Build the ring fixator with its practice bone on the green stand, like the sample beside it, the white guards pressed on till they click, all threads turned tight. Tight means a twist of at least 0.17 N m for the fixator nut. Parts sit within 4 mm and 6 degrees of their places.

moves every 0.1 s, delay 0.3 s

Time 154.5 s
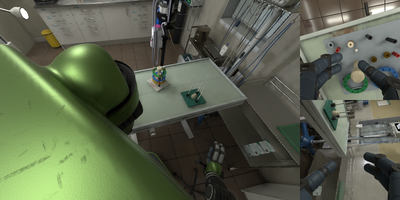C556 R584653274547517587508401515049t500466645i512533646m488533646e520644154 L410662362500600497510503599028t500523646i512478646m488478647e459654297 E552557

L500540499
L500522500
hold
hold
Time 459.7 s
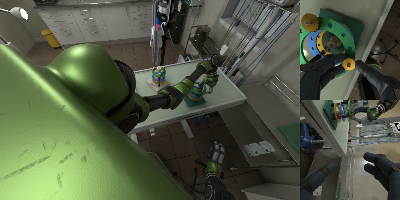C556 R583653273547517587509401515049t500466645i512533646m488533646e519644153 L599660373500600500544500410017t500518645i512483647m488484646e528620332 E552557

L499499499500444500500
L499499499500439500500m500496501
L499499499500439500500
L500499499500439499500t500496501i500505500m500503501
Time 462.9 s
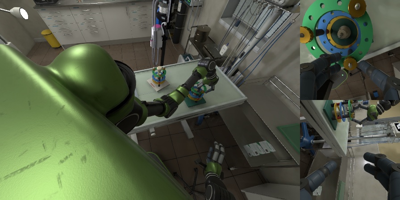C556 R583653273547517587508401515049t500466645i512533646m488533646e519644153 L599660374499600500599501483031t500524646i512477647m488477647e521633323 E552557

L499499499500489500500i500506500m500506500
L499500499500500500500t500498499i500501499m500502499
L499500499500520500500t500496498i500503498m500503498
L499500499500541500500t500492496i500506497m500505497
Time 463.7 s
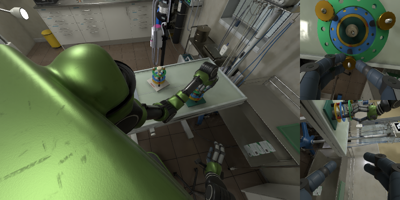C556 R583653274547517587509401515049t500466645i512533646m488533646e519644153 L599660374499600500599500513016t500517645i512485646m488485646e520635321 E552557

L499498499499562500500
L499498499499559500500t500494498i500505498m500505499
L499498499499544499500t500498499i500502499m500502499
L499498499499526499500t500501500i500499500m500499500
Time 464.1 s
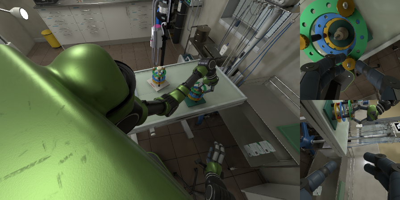C556 R583653274547517587508401515049t500466645i512533646m488533646e519644153 L599660374499600501582501443015t500517645i512485646m488485646e525627328 E552557

L499498499499511500500t500502500i500498500m500498500
Lt500503500i500497500m500497500
Lt500504500i500496500m500495500
Lt500506500i500494500m500493500
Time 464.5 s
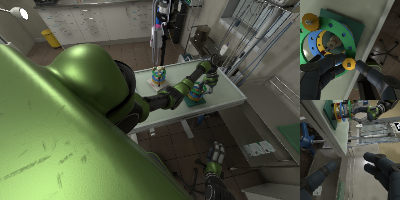C556 R583653273547517587509401515049t500466645i512533646m488533646e519644153 L599660373500600500545500411017t500518645i512484647m488484646e528620332 E552557

hold
hold
L499500500501479500500i500498500
L499500500501459500500
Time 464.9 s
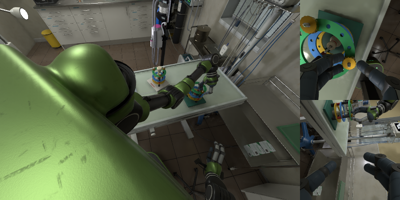C556 R583653273547517587508401515049t500466645i512533646m488533646e519644153 L599660373500600500543500410027t500523645i512479647m488479647e529620332 E552557

L499500500500443500500
L499499499500439499500
L499499499500438499500
L499499498500439499500t500497500i500504500m500504500
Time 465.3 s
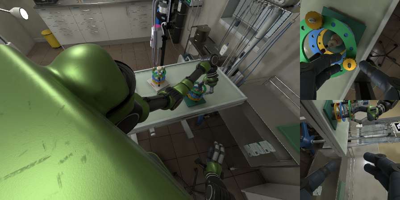C556 R583653273547517587509401515049t500466645i512533646m488533646e519644153 L599660374499600501568501426032t500525645i512476647m488476647e525626329 E552557

L500499499500439500500t500496500i500505500m500505500
L500499499501442500500t500496500i500505500m500505500
L500499499501456499500t500496500i500505500m500505500
L500499499501474499500t500496500i500505500m500505500
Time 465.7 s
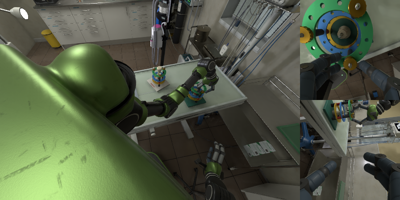C556 R583653274547517587508401515049t500466645i512533646m488533646e519644153 L599660374500600500600500492030t500524645i512477647m488477647e520634321 E552557

Lt500496500i500505500m500505500
L499500499500500500500t500496500i500505500m500505500
L499500499500520501500t500501500i500501500m500501500
L499500499500541501500t500497499i500503499m500503499
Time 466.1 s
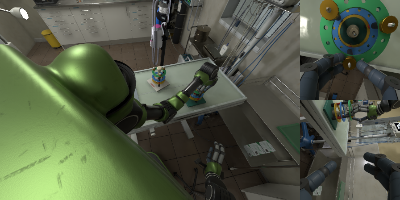C556 R583653274547517587509401515049t500466645i512533646m488533646e519644153 L599660374500600500591500540019t500519645i512483647m488483647e520636318 E552557

L499500499500555500500t500493498i500505498m500505498
L499499500500561499500t500490496i500507497m500506497
L500499500499562499500t500491497m500504498
L499498500499562500500t500492497i500508497m500504499
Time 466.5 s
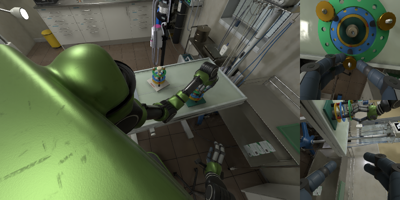C556 R584653274547517587508401515049t500466645i512533646m488533646e519644153 L599660374499600500598501522019t500520646i512484647m488484647e520635319 E552557

L499498499499562500500m500505499
L499498499500559500500t500494498i500506498m500504499
L500498499499544499500t500498499i500502499m500501499
L500498499499526499500t500501500i500499500m500499500
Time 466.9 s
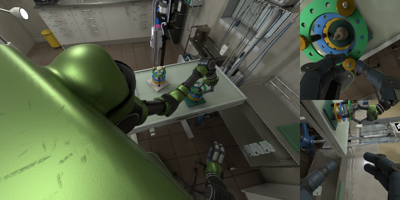C556 R583653274547517587508401515049t500466645i512533646m488533646e519644153 L599661373499600501582501442015t500517645i512485646m488486646e525626328 E552557

Lt500502500i500498500m500498500
L499498500500500500500t500503500i500497500m500496500
L499499500501480500500t500504500i500496500m500495500
L499499500501459500500t500506500i500493500m500493500
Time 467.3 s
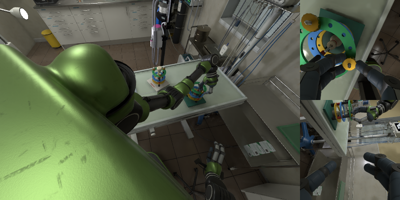C556 R583653273547517587509401515049t500466645i512533646m488533646e519644153 L599660373500600500544500410017t500518645i512484647m488485646e528620332 E552557

L499500499500444500500t500504500m500494500
L499499499500439500500
L499499499500439500500
L500499499500439499500t500497501i500505500m500504501
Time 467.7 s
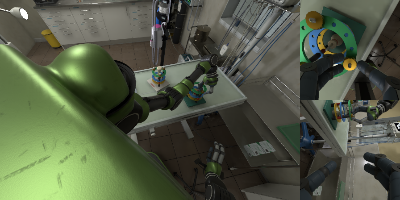C556 R583653273547517587509401515049t500466645i512533646m488533646e519644153 L599660374500600501568501427027t500523645i512479647m488479646e525626329 E552557

L500499499501439499500t500496501
L500499498501441499500m500505500
L500499499501456499500t500495500i500505500m500506500
L500499499500474499500t500494500i500505500m500506500
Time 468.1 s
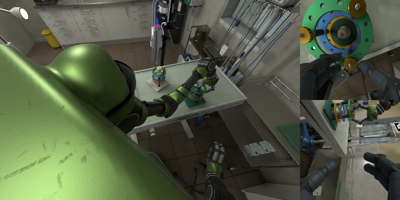C556 R583653274547517587508401515049t500466645i512533646m488533646e519644153 L599660374499600500600501492029t500524645i512478647m488478647e520634321 E552557

L499500499500489500500t500494500i500505500m500506500
L499500499500500500500t500499500i500505500m500506500
L499500499500520501500t500497499i500502499m500503499
L499500499500541501500t500494497i500504498m500505498
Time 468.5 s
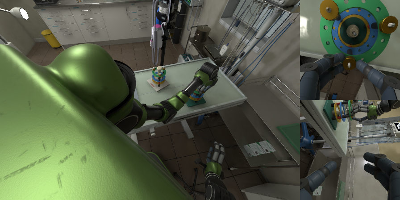C556 R583653274547517587509401515049t500466645i512533646m488533646e519644153 L600660374500600500592500539019t500519646i512483647m488483647e520636318 E552557

L499500500500556500500t500489496i500506497m500506497
L499499500500561499500
L499499500499562499500
L499499500499562500500
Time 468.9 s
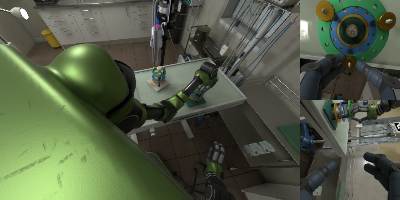C556 R584653274547517587508401515049t500466645i512533646m488533646e519644153 L600660374499600500599501513015t500518646i512485647m488486647e520634321 E552557

L499499499499562500500
L499498499499559500500t500493497i500505498m500505498
L499498499499544499500t500498499i500502499m500502499
L499498500499526500500t500501500i500499500m500499500
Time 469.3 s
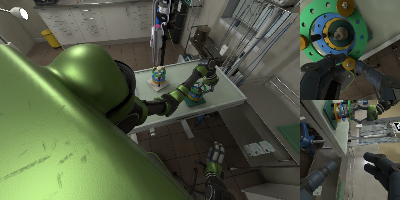C556 R584653274547517587508401515049t500466645i512533646m488533646e519644153 L600661374499600501582501442015t500517645i512485646m488486647e525626328 E552557

L499498500500511500500t500502500i500498500m500498500
L499498500500500500500t500503500i500497500m500497500
L499499500500480500500t500504500i500495500m500496500
L499500500500459500500t500507500i500493500m500491500
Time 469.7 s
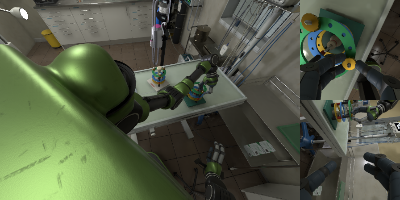C556 R583653273547517587509401515049t500466645i512533646m488533646e519644153 L599660373500600500545500411017t500518646i512484646m488485647e529620332 E552557

L499500499500445500500t500505500m500493500
L499499499500440500500
L499499498501439500500m500499500
L499499499501438500500t500496500i500504500m500505500
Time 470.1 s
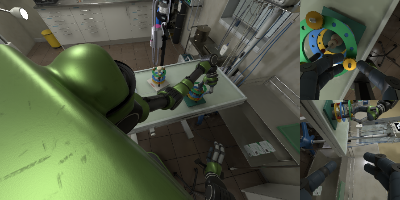C556 R583653273547517587509401515049t500466645i512533646m488533646e519644153 L599660374500600500561500421025t500522646i512480646m488480647e526623330 E552557

L500499498501438499500t500495500m500506500
L500499499500441499500t500495500i500505500m500506500
L500499499500457499500t500495500i500505500m500506500
L500499499500474499500t500495500i500505500m500506500
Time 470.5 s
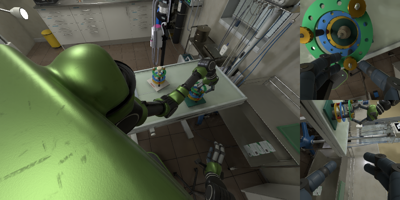C556 R583653273547517587508401515049t500466645i512533646m488533646e519644153 L599660374499600500599501483031t500525646i512477646m488476647e521633323 E552557

L499499499501489500500t500495500i500505500m500506500
L499500499501500500500t500500499i500505500m500501499
L499500499500520501500t500498499i500501500m500503499
L499500499500541501500t500494498i500503499m500505498
